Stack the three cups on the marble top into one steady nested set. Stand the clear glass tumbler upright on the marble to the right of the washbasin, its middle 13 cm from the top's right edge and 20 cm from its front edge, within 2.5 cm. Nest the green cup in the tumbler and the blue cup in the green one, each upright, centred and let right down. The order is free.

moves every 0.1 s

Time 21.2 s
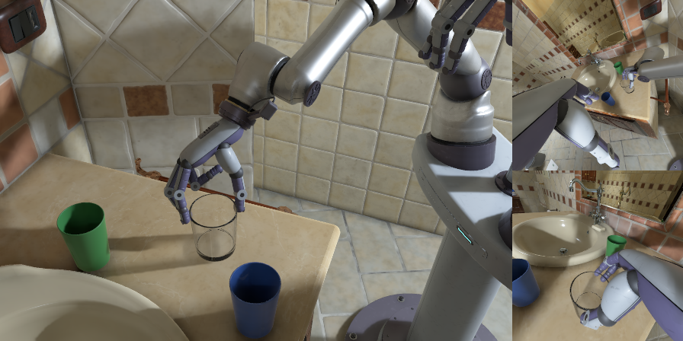C540 R482651405511588454403500477076t517505637i527599638m505595638r489528571 L568572396499600500593501536105t517512636i528385637m506384638r482384634

R500498500t500487500i501509501m500515500r500501510
R500489500t500490500i501509500r500501510
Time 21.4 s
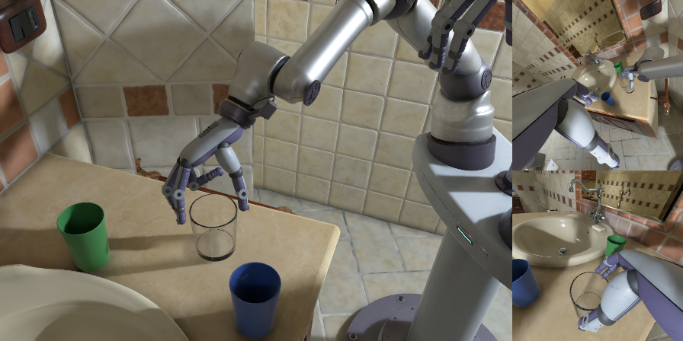C540 R482650405511588454403500477094t517495637i528606639m505606638r489528578 L568572396499600500593501536105t517512636i528385637m505384638r482384634

R499480500m500507500r500502510
R492474501498501500500r500502508
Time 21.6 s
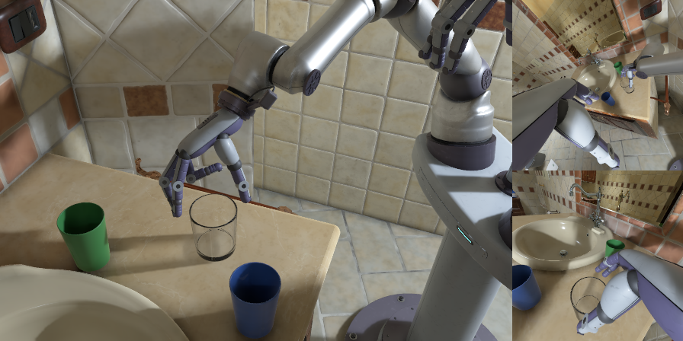C540 R481645405510588454403500478100t517493637i528609638m505609638r489529584 L568572396499600500593501536105t517512636i528385637m505384638r482384634

R484473503495503500500
R480482505490506500500
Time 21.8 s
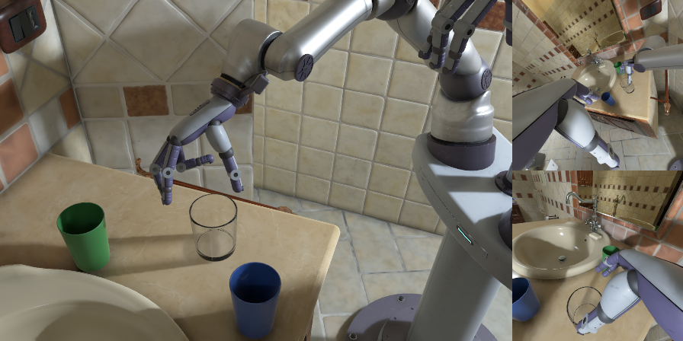C540 R477639405509586449402498480100t517493637i528610638m506610638r489530587 L568572396499600500593501536105t517512636i528385637m505384638r482384634

R478495505486508500500
R473503506484510500500
